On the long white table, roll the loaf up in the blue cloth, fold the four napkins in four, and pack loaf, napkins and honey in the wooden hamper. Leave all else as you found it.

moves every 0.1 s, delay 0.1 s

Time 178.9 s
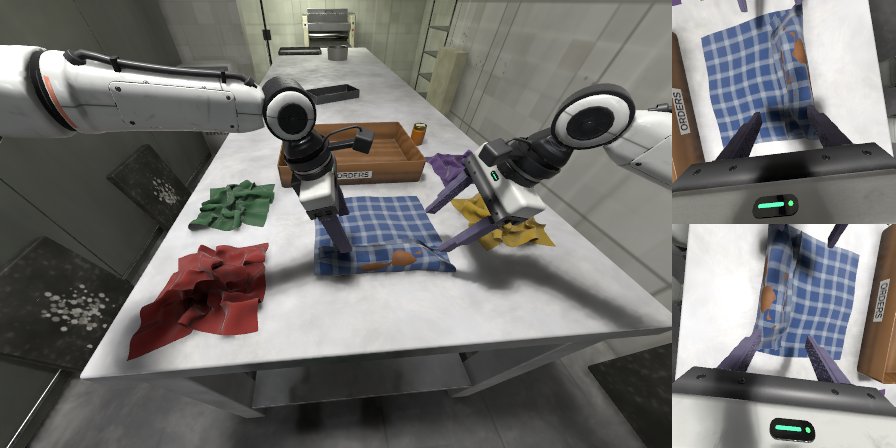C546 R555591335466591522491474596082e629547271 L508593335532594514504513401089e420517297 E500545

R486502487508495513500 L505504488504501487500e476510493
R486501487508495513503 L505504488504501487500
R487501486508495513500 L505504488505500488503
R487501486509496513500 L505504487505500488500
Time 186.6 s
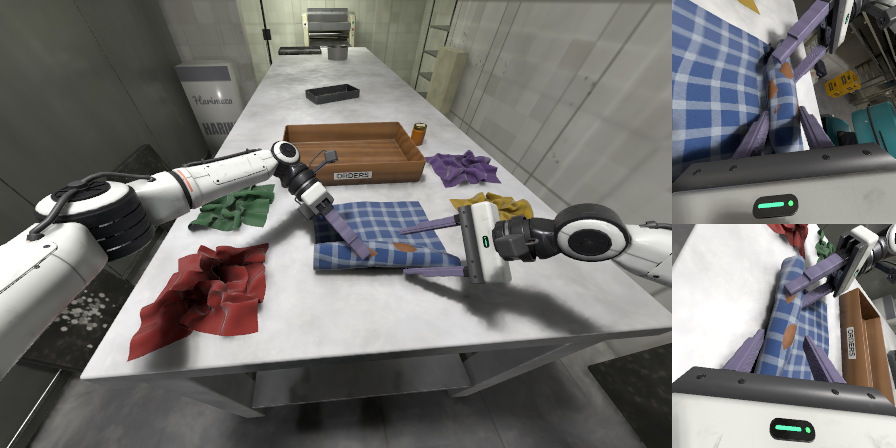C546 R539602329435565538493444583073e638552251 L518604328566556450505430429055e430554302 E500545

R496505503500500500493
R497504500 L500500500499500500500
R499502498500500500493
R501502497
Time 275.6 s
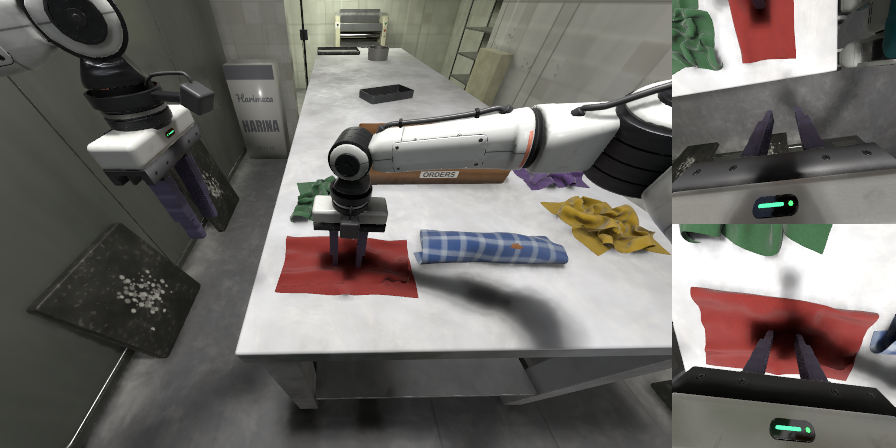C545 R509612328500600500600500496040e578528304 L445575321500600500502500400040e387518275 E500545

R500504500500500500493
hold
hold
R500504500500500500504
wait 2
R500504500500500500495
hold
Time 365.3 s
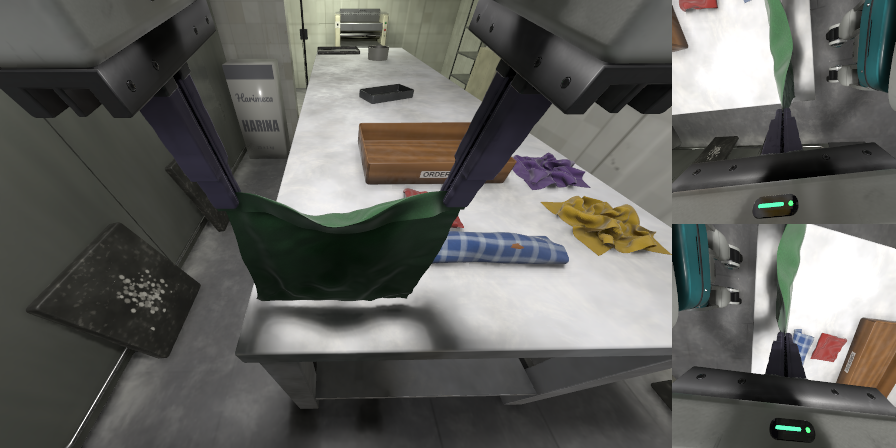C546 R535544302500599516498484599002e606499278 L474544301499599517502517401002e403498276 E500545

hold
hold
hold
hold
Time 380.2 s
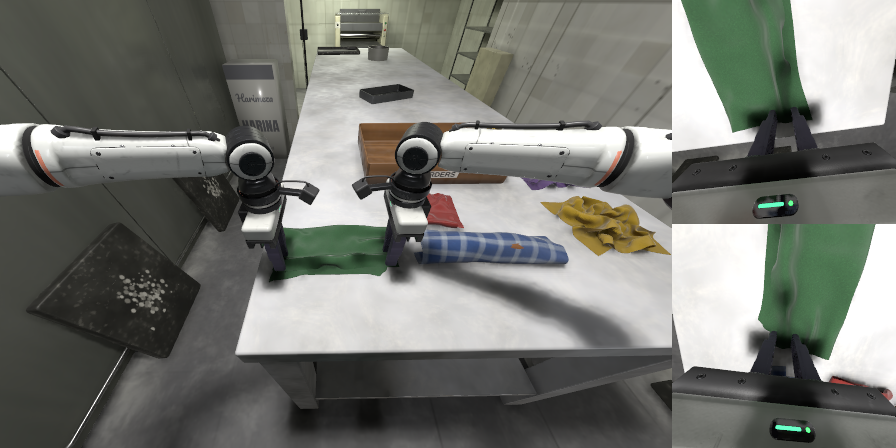C546 R534611333500600501498499600033e600533297 L472611329500600501502501400034e406531294 E500545

R501502495499500499507 L500502496499500500507
R500502496 L500502495
R500502496500500500500 L500502496
hold
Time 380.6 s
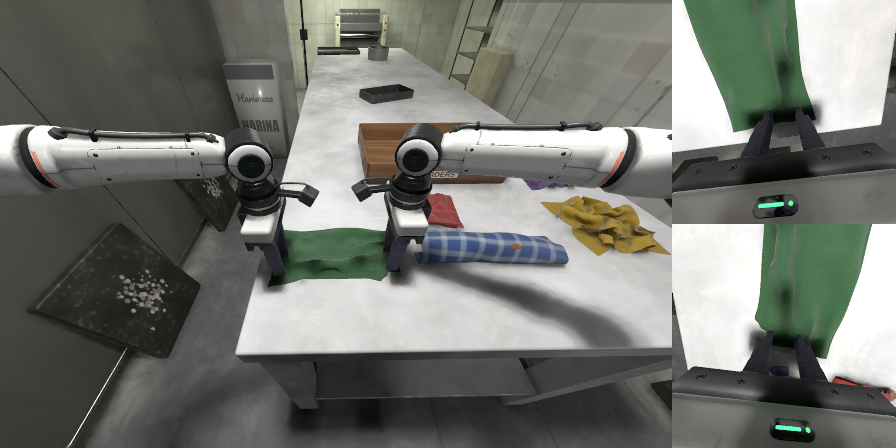C546 R534611331500600500498500600040e600533297 L472612327500600501502501400040e405531294 E500545

hold
L500502499
hold
R500500499 L500500499
R500491499 L498491499
R501480499500501500500 L496479500
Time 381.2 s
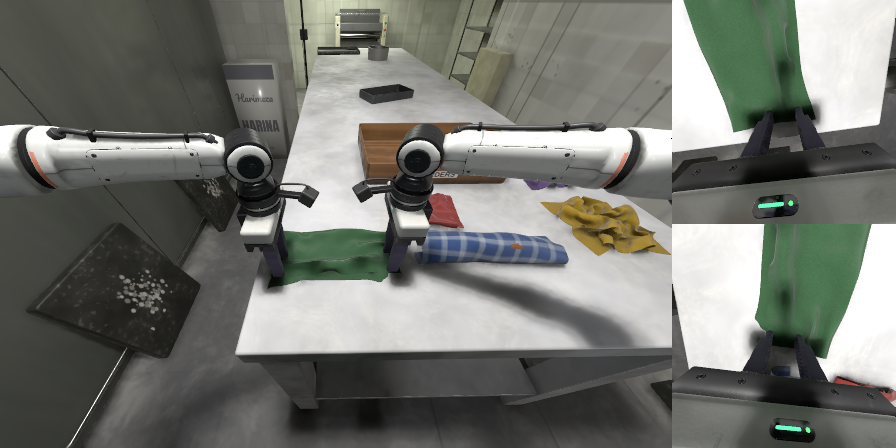C546 R534611330500600500498500600040e600533296 L472611326500600500502500400041e405531293 E500545

R502474499500504500500 L492474500
R502475499499507500500 L488475499
R502476501499508499500 L485476500
R502477501500509499500 L485477500
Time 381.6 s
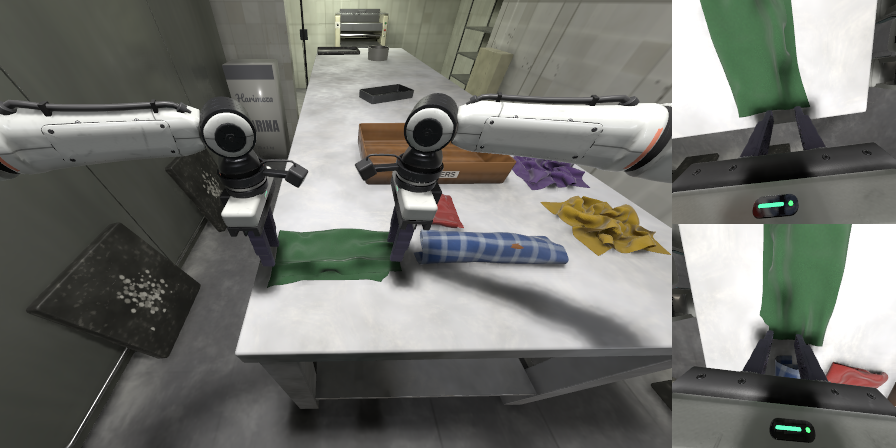C546 R535600330500600500506500600040e601529295 L467600326500600501502501400041e402528291 E500545

R501479501500510500500 L485478499
R501482500500512500500e500488497 L484479498e490490489
R501486500500514500500 L482482496
R500489499500515500500 L481484494
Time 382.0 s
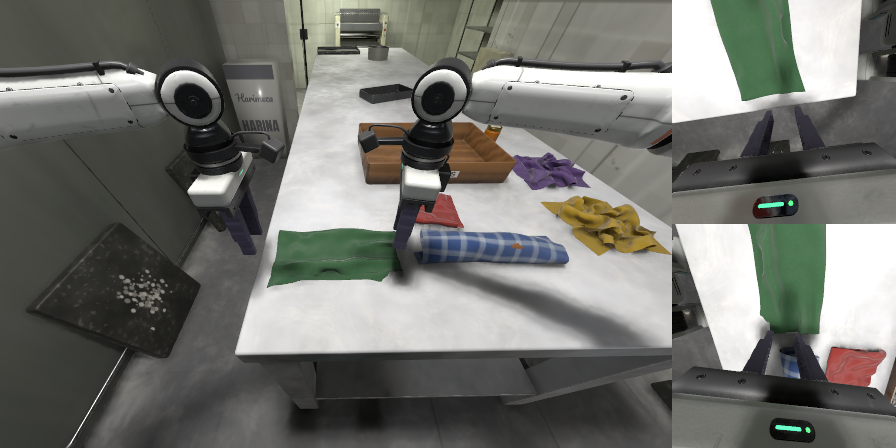C546 R535591330500600500523500597040e601524294 L460590326500600501502501400041e397523286 E500545

R500491500500516500500 L480484493
R500491500500516500500 L480484493
R500490500500516500500 L480484494
R500491500500515500500 L482485494
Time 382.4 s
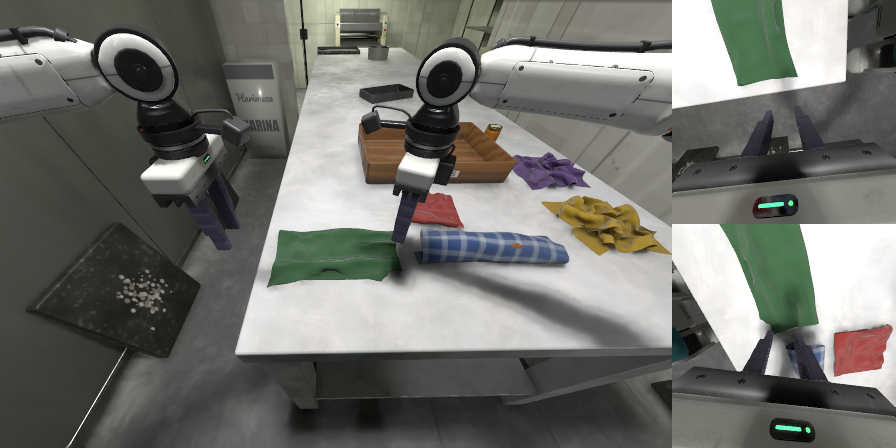C546 R535587330500600500546500589040e601522294 L452583322500600501502501400041e391522280 E500545

R500495500500509500500 L490491496
R500499500500503500500
L500500501
hold
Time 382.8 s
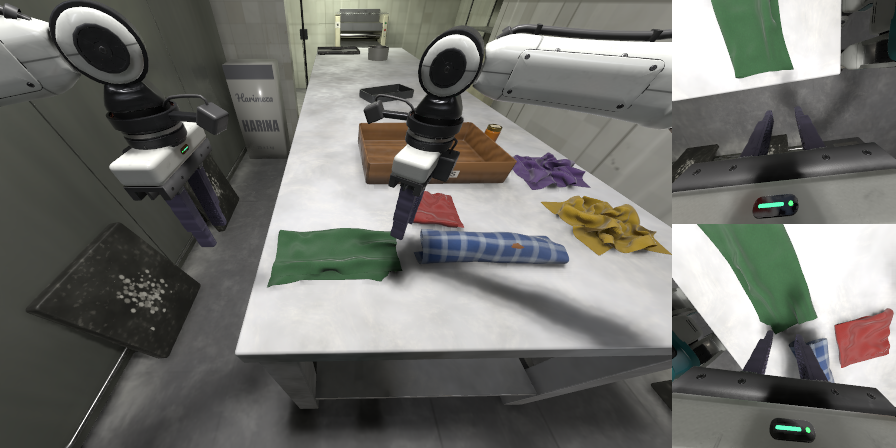C546 R535585330500600500556500583040e601520293 L448580321500600500502500400041e388521276 E500545

R498501500500501500500
R491504502500507500500
R483508504500513500500e484497508
R479510504500516500500
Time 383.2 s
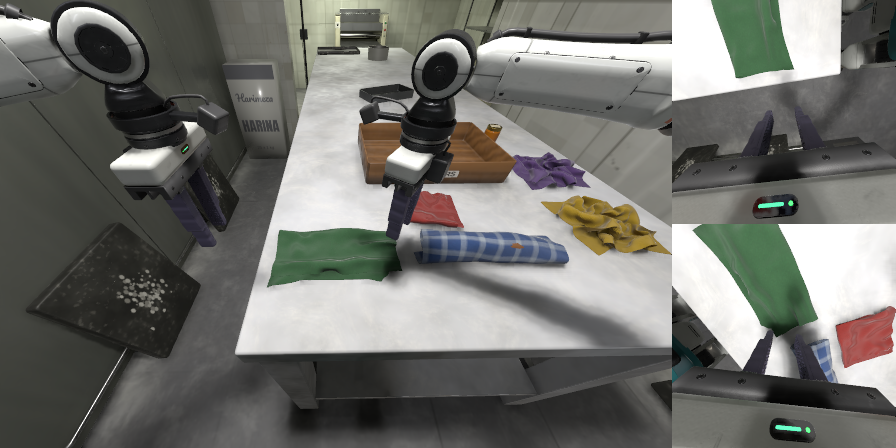C546 R532586331500600500562500579040e599520294 L448580321500600500502500400041e388521277 E500545

R478510504500516500500
R478511504500516500500
R478510505500516500500
R479510504500516500500
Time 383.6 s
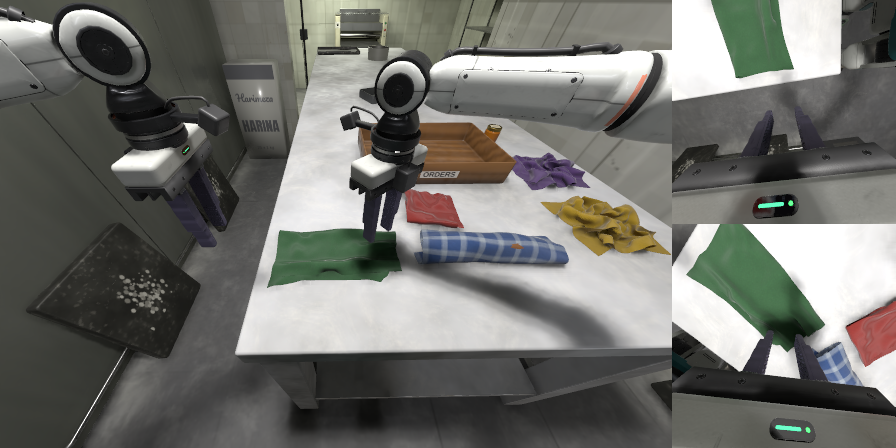C546 R523591332500600499579500561040e591521298 L448580321500600500502500400041e388521277 E500545

R479510504500516500500
R480511504501516501500
R482511503501516501500e485501504
R484511502500516500500e485500503
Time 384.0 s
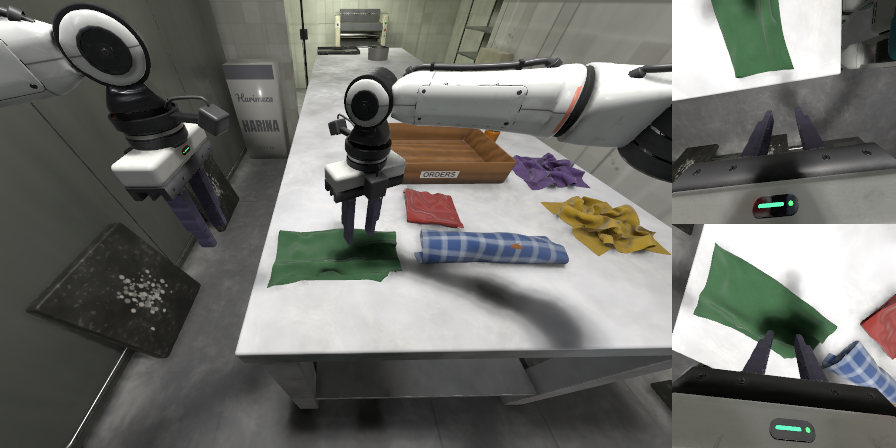C546 R514596334500600499592500540040e582522301 L448580321500600500502500400041e388521277 E500545

R484510503500517500500
R484512502500517500500
R485512502501516500500
R487513502501513501500
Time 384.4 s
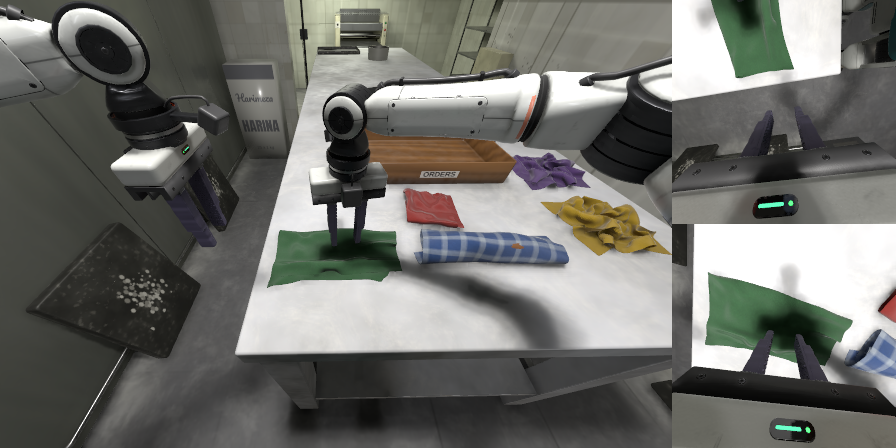C546 R507601335500600499599500515040e575523303 L448580321500600500502500400041e388521277 E500545

R490516501500510501500
R494520501500506500500
R498521501
R500513500
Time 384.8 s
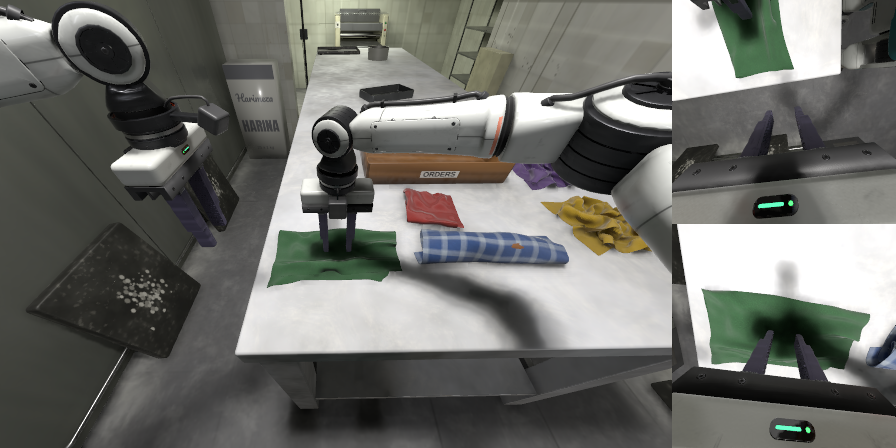C546 R503608335500600499600500502040e570527304 L448580321500600500502500400041e388521277 E500545

hold
hold
R500500500
hold
R500502500
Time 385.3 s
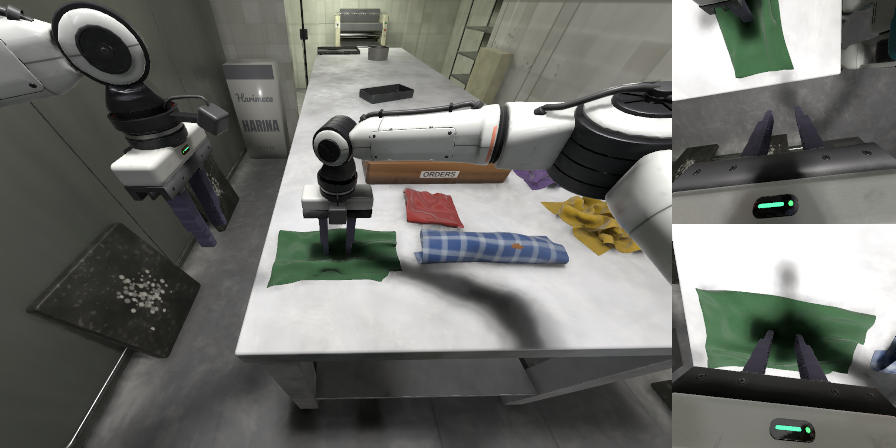C546 R503610335500600500600500502040e570529305 L448580321500600500502500400041e388521277 E500545

R500503500
R500504500
R500504500
hold
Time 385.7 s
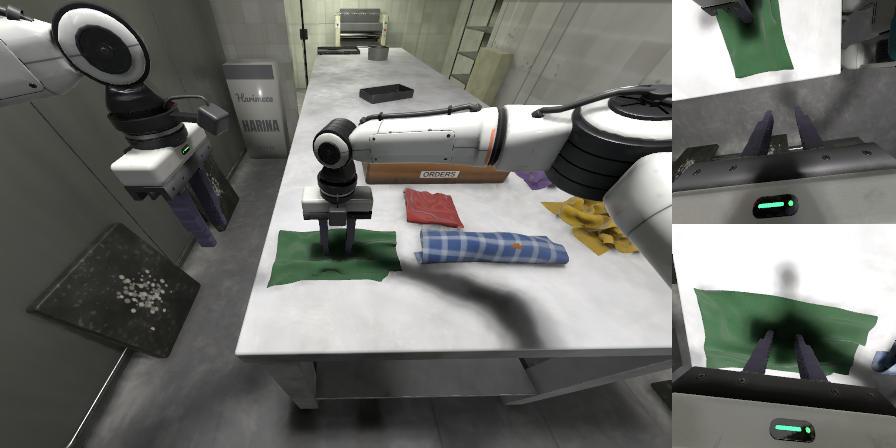C546 R503611336500600500600500502040e570530305 L448580321500600500502500400041e388521277 E500545

hold
R500504500
R500504500500500500493
hold
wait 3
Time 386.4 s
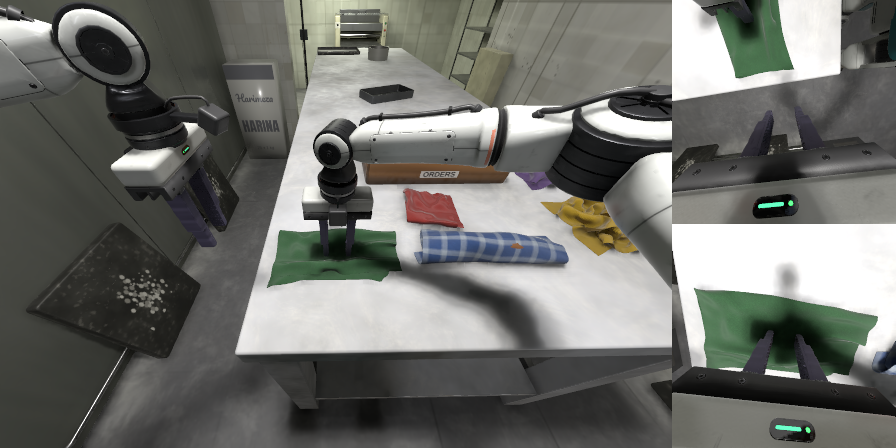C545 R503611336500600500600500502034e570530305 L448580321500600500502500400041e388521277 E500545

L500500500
R500504500500500500495
hold
R500504500499500500495
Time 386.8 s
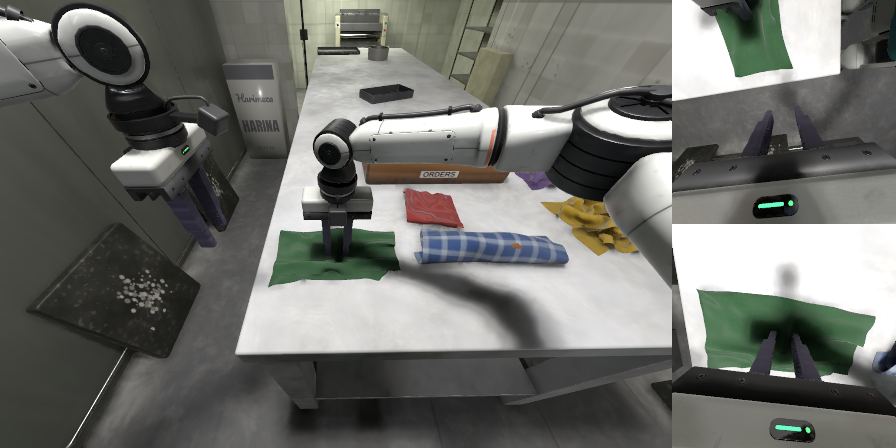C545 R503611336500600500600500502029e570530305 L448580321500600500502500400041e388521277 E500545

hold
R500504499500500500494
hold
R501504500500500500495
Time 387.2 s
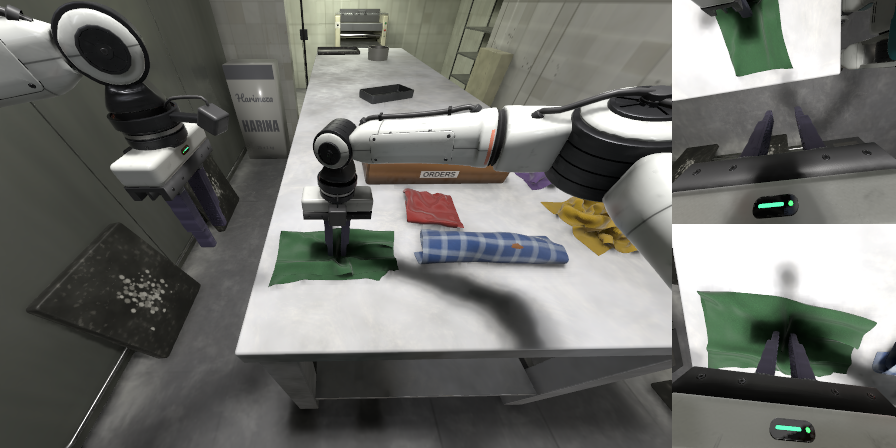C546 R503611336500600500600500502019e570530305 L448580321500600500502500400041e388521277 E500545

hold
R500504500499500500495
hold
R500505500500500500497
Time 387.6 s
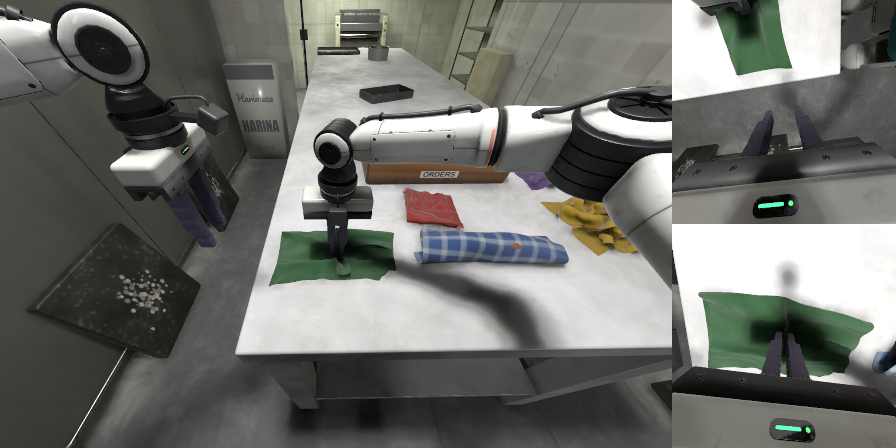C545 R503611336500600500600500502009e570530305 L448580321500600500502500400041e388521277 E500545

R500504500
R500504499500500500495
hold
hold
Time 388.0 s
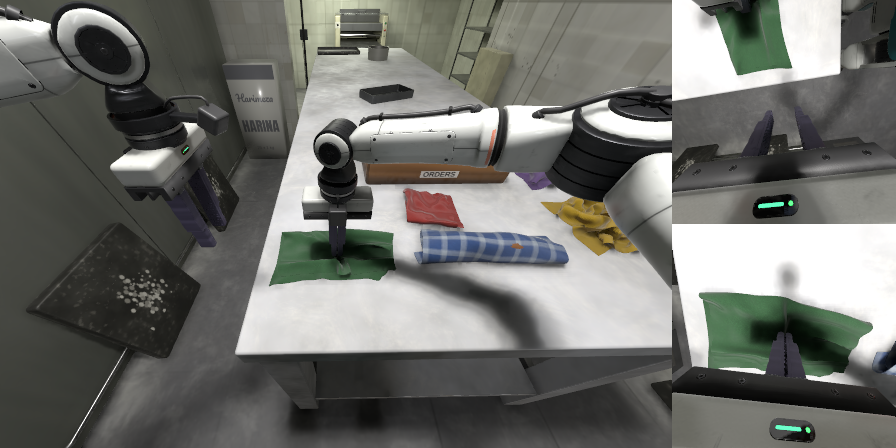C546 R503611336500600500600500502002e570530305 L448580321500600500502500400041e388521277 E500545

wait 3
R500504500499500500510
R500503500499500500509
hold
hold
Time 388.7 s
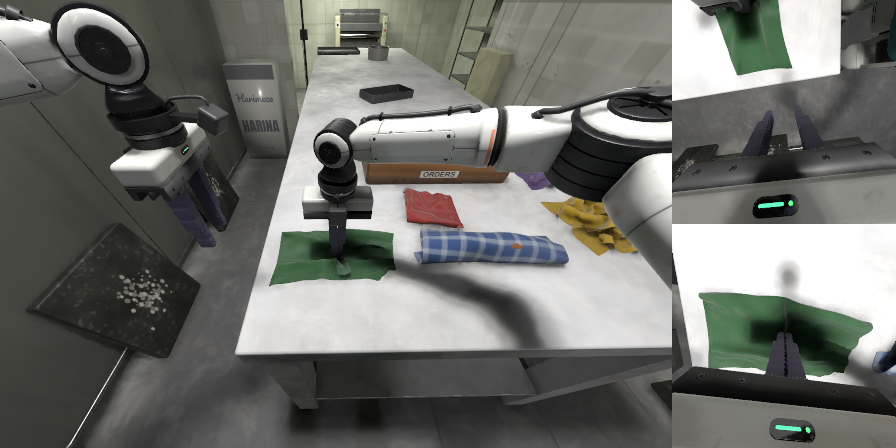C546 R503611336500600500600500502006e570530305 L448580321500600500502500400041e388521277 E500545

hold
R500503500500500500497
hold
R500503499500500500504
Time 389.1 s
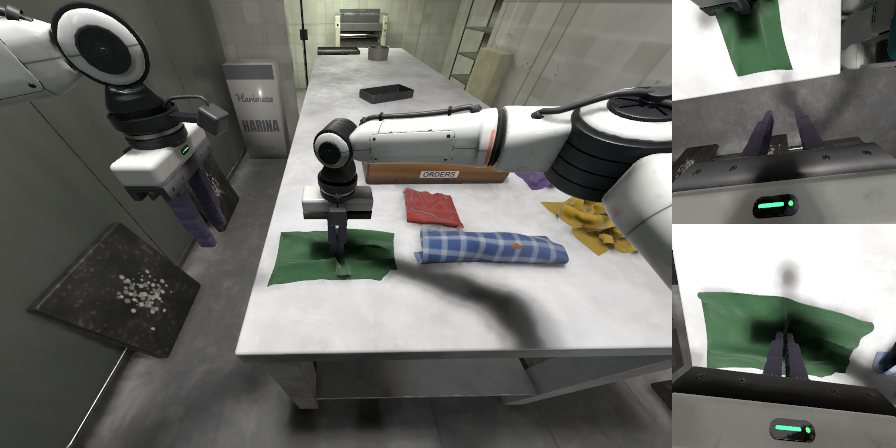C546 R503611336499600500600501502006e570530305 L448580321500600500502500400041e388521277 E500545

hold
hold
R500502500
hold
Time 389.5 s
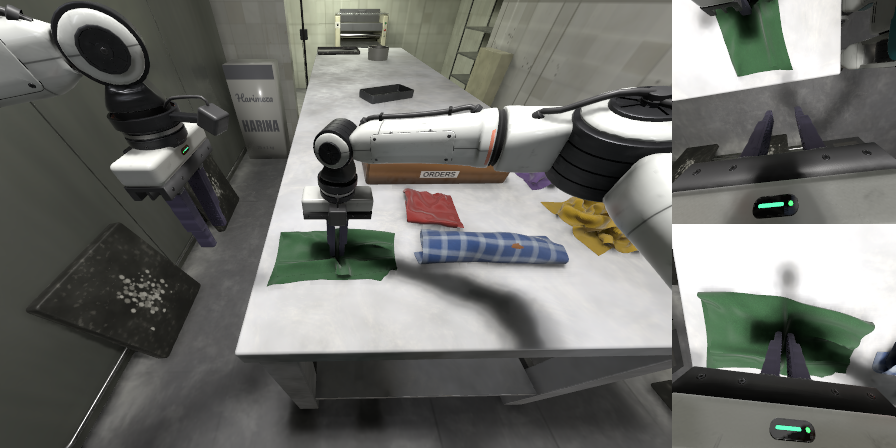C546 R503611336499600500600501502010e570530305 L448580321500600500502500400041e388521277 E500545

R500503500500500500509
hold
hold
hold
R501502499499500499508
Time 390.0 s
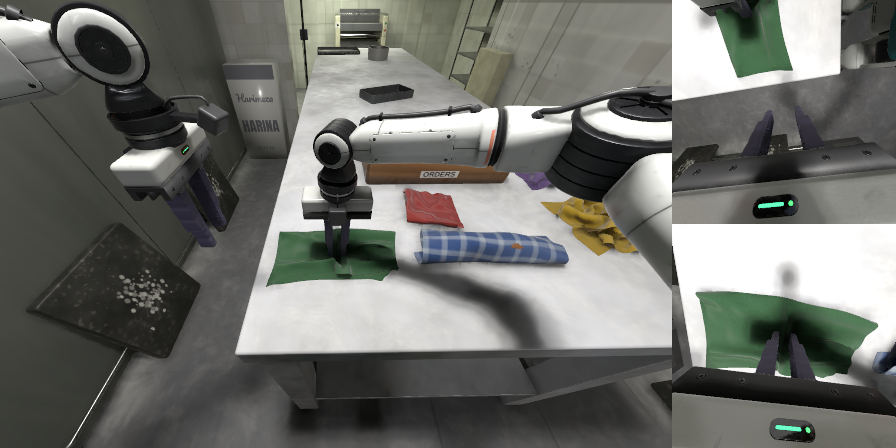C546 R503611336499600500600501502019e570530305 L448580321500600500502500400041e388521277 E500545

hold
R500503500500500500500
hold
R500502500500500500509
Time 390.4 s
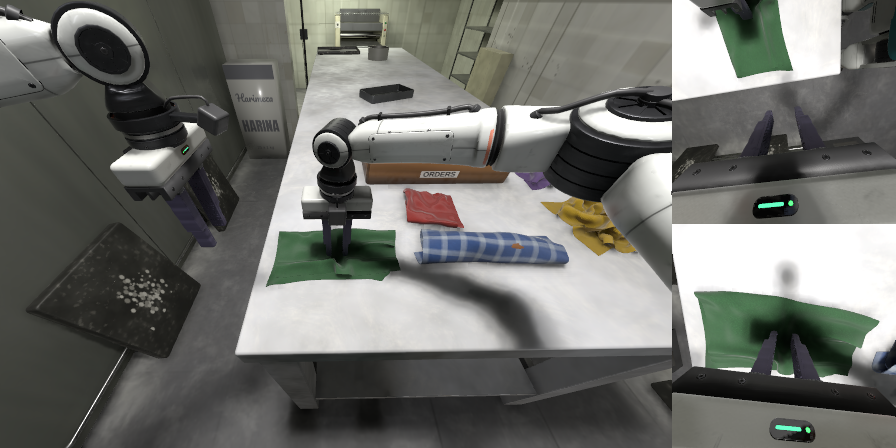C546 R503611336500600500600500502026e570530305 L448580321500600500502500400041e388521277 E500545

hold
hold
R500503499
R500503500500500500509
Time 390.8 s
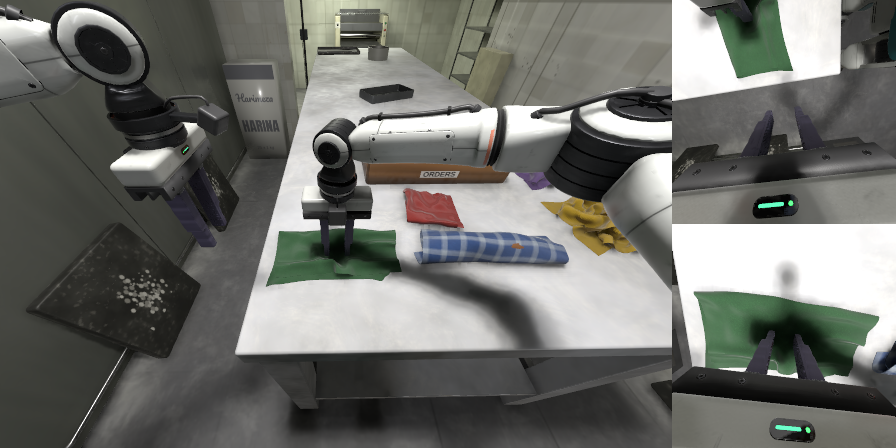C546 R503611336500600500600500502035e570530305 L448580321500600500502500400041e388521277 E500545

hold
hold
R500502500
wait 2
R500499500500500500503
R501498501500500500506
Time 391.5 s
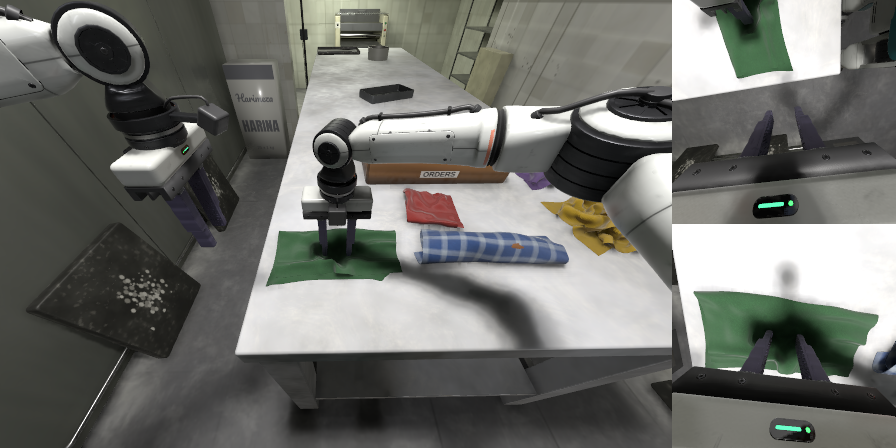C546 R503611336500600500600500502044e570530305 L448580321500600500502500400041e388521277 E500545

R501497501
R500496501500500500532
R500497502
R500500503
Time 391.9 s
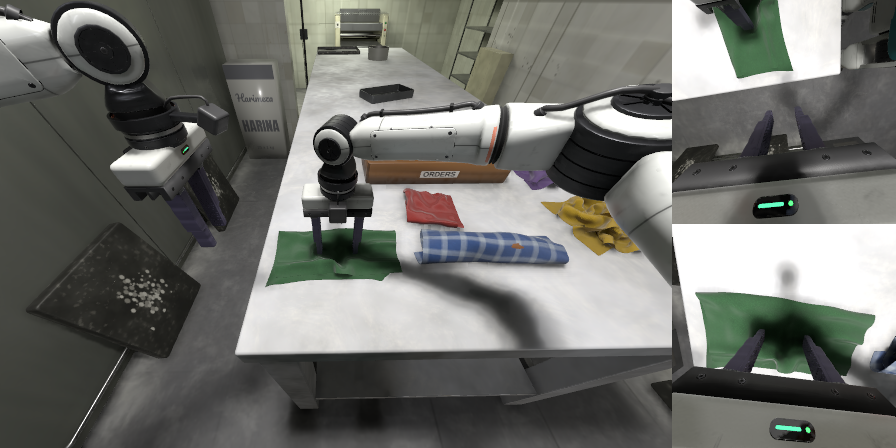C546 R503610336500600500600500502076e570529305 L448580321500600500502500400041e388521277 E500545

R500503502
R500504500
R500503500
hold
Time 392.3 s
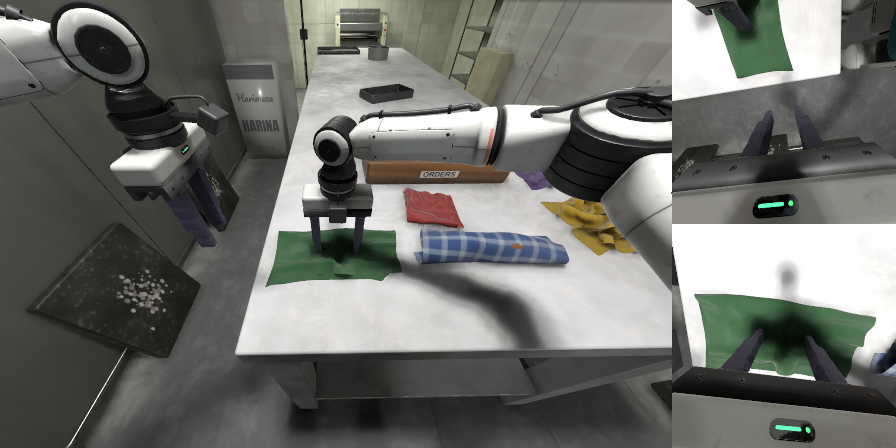C546 R503611337500600500600500502076e570530305 L448580321500600500502500400041e388521277 E500545

hold
hold
R500502500
R500504500
R500505500
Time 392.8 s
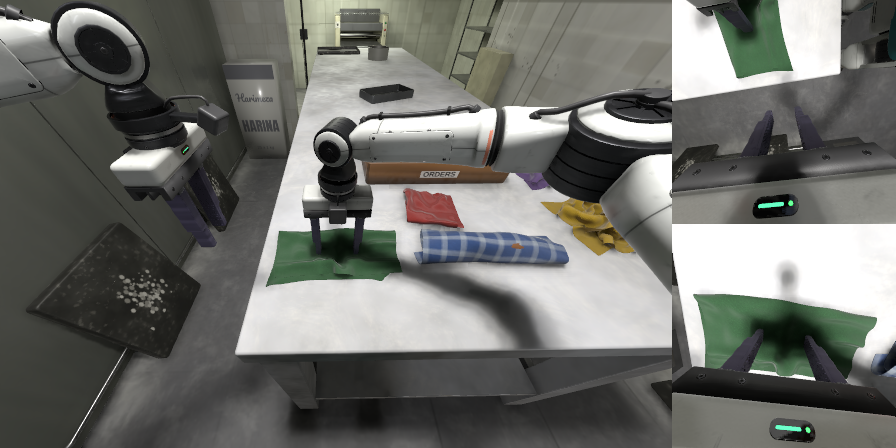C546 R503611337500600500600500502076e570530305 L448580321500600500502500400041e388521277 E500545

R500506500
R500507500
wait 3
R500508500499500500491
hold
hold
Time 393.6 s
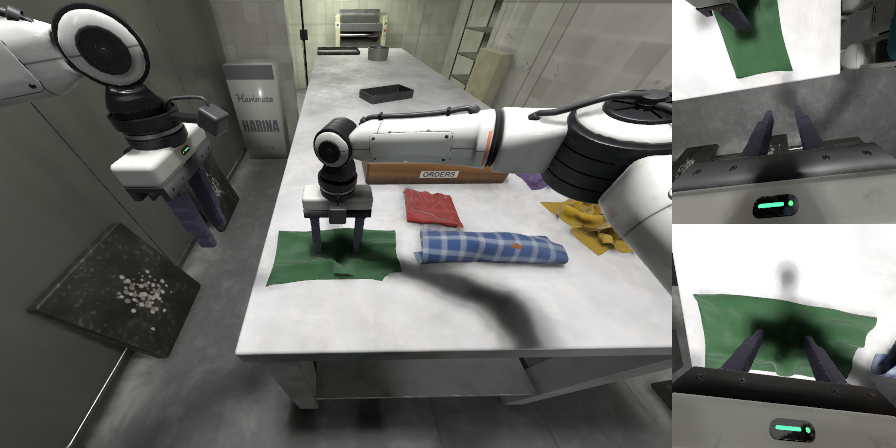C545 R503612337500600500600500502076e570531305 L448580321500600500502500400041e388521277 E500545

R500507500
hold
R501508499
R501507499500500500495
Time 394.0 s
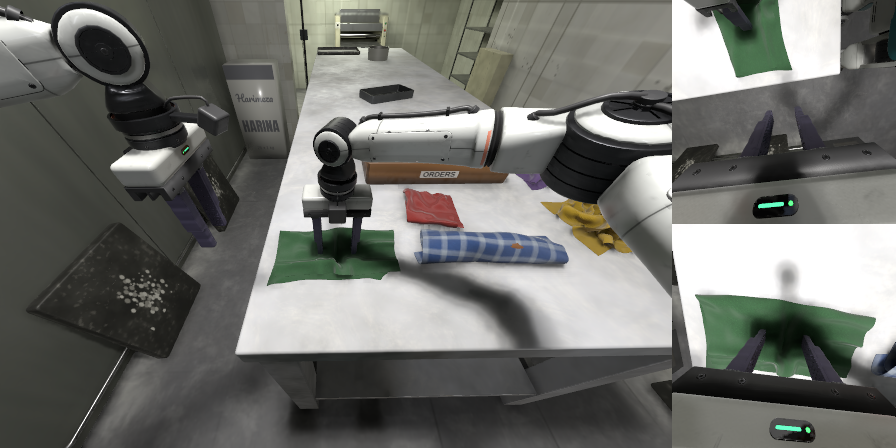C545 R503611337500600500600500502067e570531305 L448580321500600500502500400041e388521277 E500545

hold
R501508499
hold
R501508499499500499493
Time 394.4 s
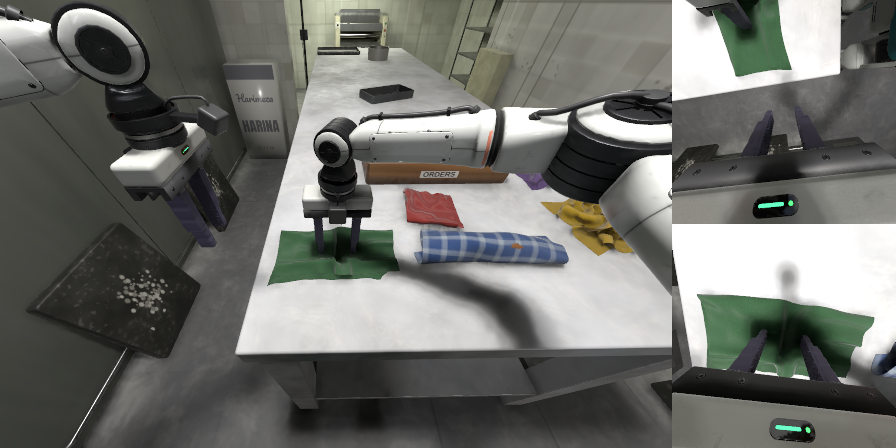C545 R503612337500600500600500502063e570531305 L448580321500600500502500400041e388521277 E500545

hold
hold
hold
R501508499500500500492
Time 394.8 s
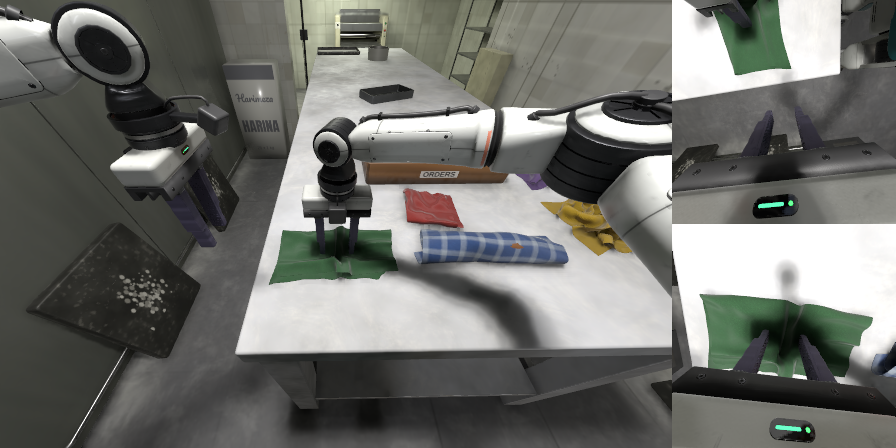C545 R503612337500600500600500502056e570531305 L448580321500600500502500400041e388521277 E500545

hold
hold
hold
R501508499499500499490
R501508499499500500490
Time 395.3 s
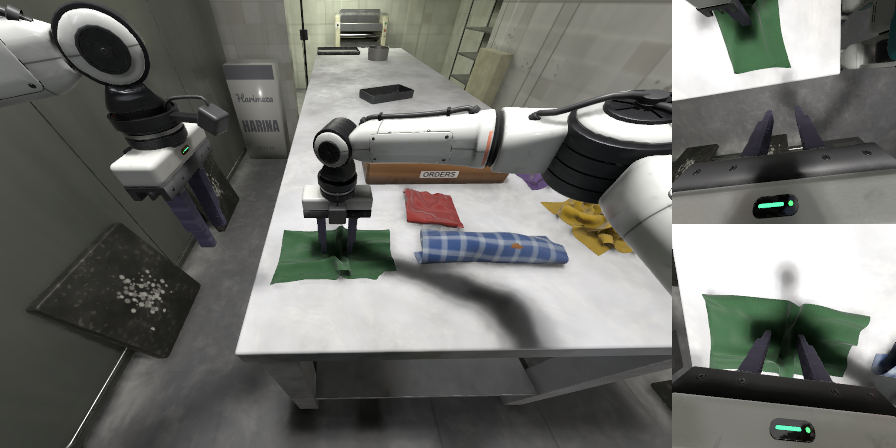C545 R503612337500600500600500502048e570531305 L448580321500600500502500400041e388521277 E500545

R501508500499500500503
hold
hold
hold
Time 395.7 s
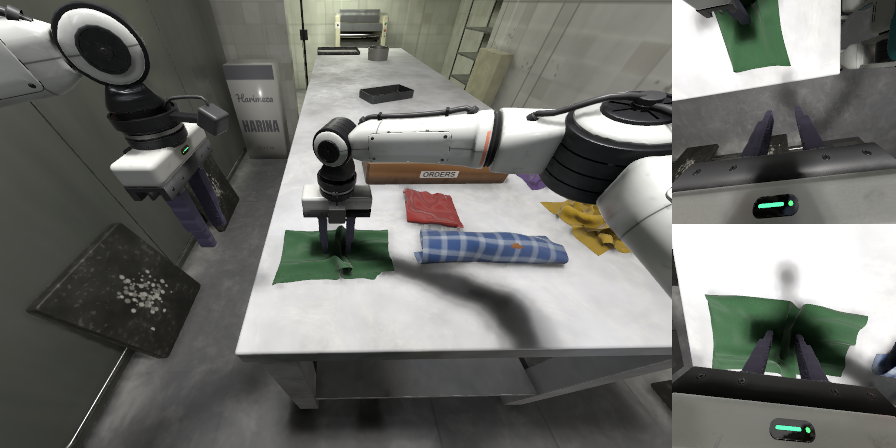C545 R503612337500600500600500502041e570531305 L448580321500600500502500400041e388521277 E500545

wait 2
R502508499500500500490
R502507499500500500490
R502507499499499499490
hold
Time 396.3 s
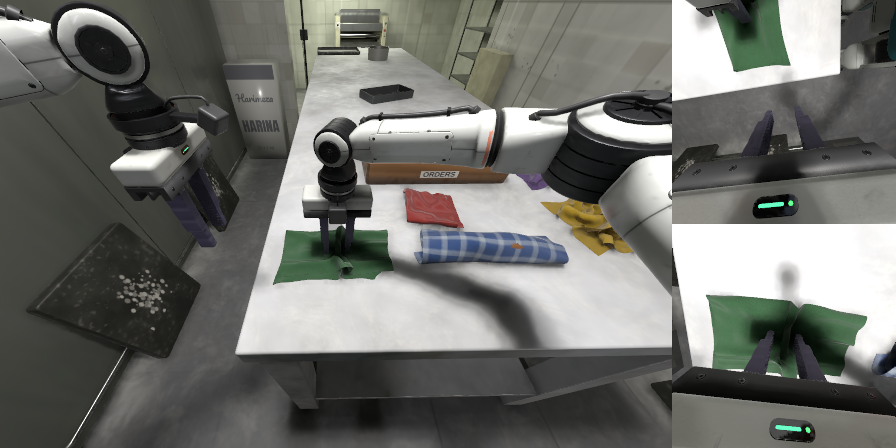C545 R503611337500600500600500501032e570531305 L448580321500600500502500400041e388521277 E500545

R501506500500500500492
hold
R501507499
hold
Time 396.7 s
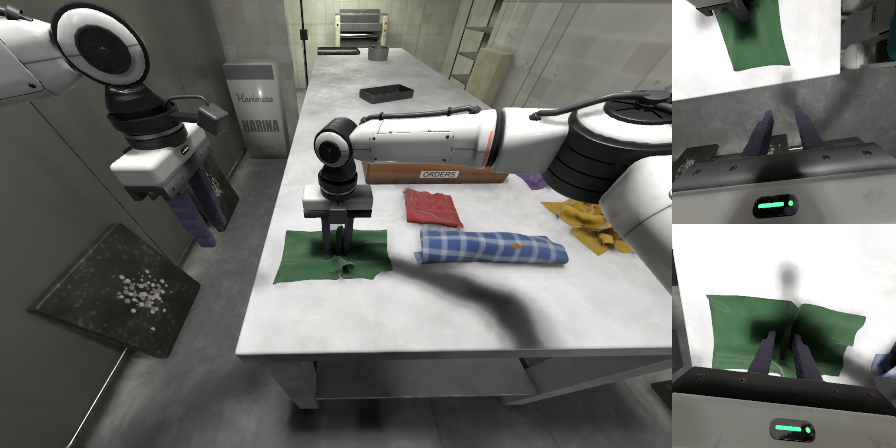C545 R503611337499600500600501502030e570531305 L448580321500600500502500400041e388521277 E500545

hold
R500506499
R500506499499500499490
R500507499499500500490
R501507500499500500503
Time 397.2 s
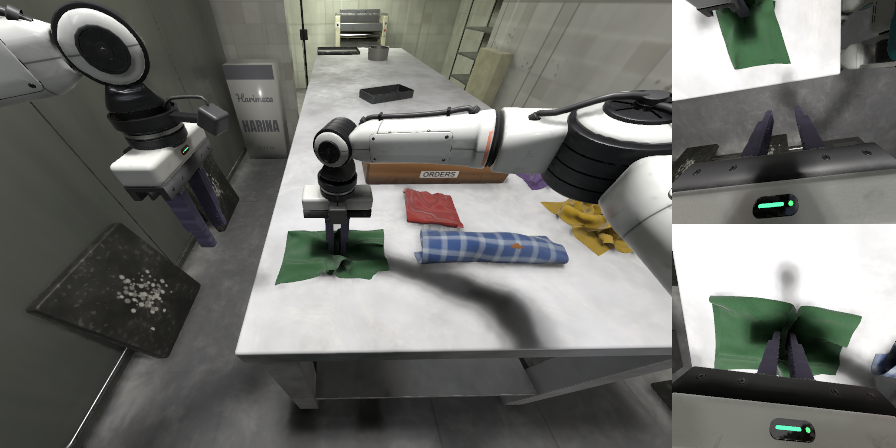C545 R503611337500600500600500502015e570531305 L448580321500600500502500400041e388521277 E500545

hold
R501506500500500499494
hold
R501507499
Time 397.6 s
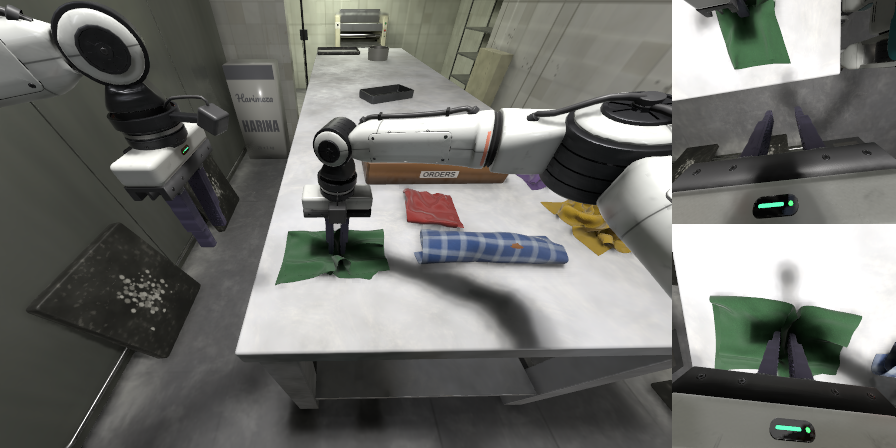C545 R503611337500600500600500502018e570531305 L448580321500600500502500400041e388521277 E500545

hold
hold
R501506500
R501507500499500500497
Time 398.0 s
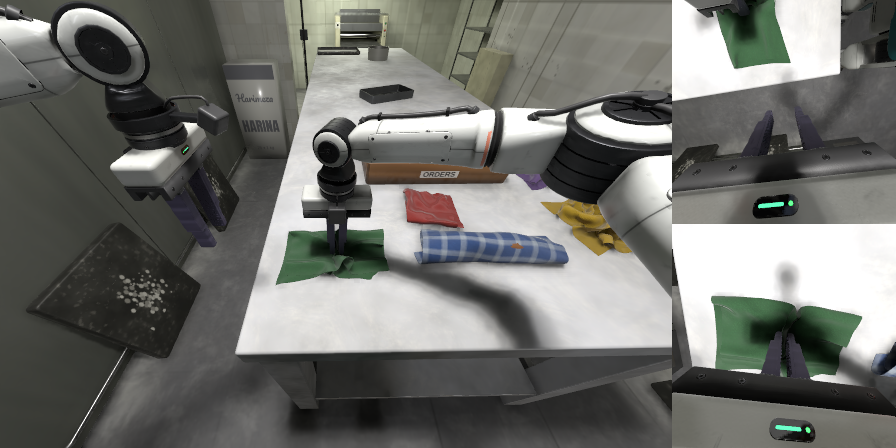C545 R503611337500600500600500502009e570531305 L448580321500600500502500400041e388521277 E500545

hold
R501507499500500500503
hold
R500506500500500499495
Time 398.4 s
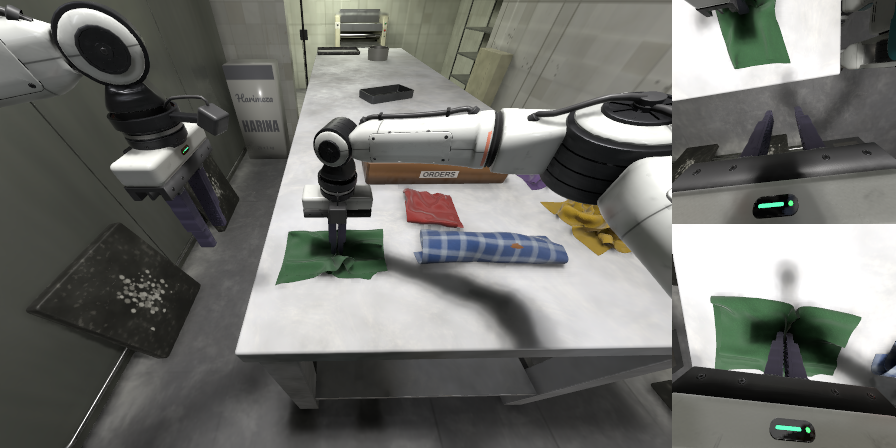C545 R503612337500600500600500502004e570531305 L448580321500600500502500400041e388521277 E500545

R500507500
hold
hold
hold
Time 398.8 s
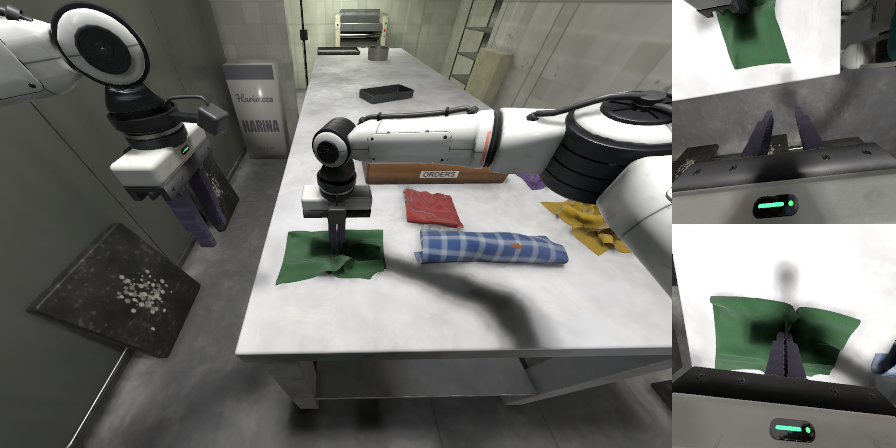C545 R503611337500600500600500502002e570531305 L448580321500600500502500400041e388521277 E500545

hold
R501506499
hold
hold
R501507499499499500500
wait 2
R500497500
